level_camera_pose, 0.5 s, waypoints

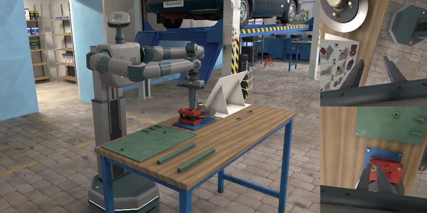R 186 495 1769, -1 100 -1, -74 0 67, 18. L 213 431 2142, 0 100 0, -95 0 31, 60. Base. Camera 621, -1 27 96, 100 3 0
R546624692499600499426500567018 L553608785500600500405500531060 B500500500

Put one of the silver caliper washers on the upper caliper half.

R546625693500600500426500567011
